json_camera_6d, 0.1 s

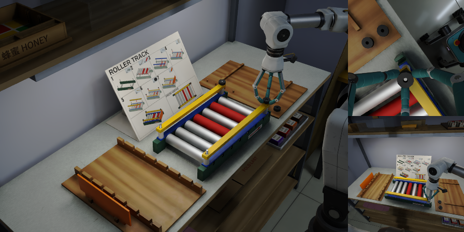R 360 -62 1513, 0 79 61, -28 59 -76, 24, tips 0 -19 199, 16 9 198, -16 8 199. Base. Camera 1815, -1 -79 -61
{"arm": {"position": [0.360, -0.062, 1.513], "rotation": [0.961, 0.165, -0.221, -0.275, 0.590, -0.759], "gripper": 0.024, "thumb": [0.000, -0.019, 0.199], "index": [0.016, 0.009, 0.198], "middle": [-0.016, 0.008, 0.199]}, "base": [0.000, 0.000, 0.000]}

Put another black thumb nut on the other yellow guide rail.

{"arm": {"position": [0.360, -0.061, 1.513], "rotation": [0.616, 0.478, -0.626, -0.788, 0.383, -0.483], "gripper": 0.009, "thumb": [0.000, -0.010, 0.197], "index": [0.003, 0.006, 0.195], "middle": [-0.002, -0.001, 0.194]}, "base": [0.000, 0.000, 0.000]}
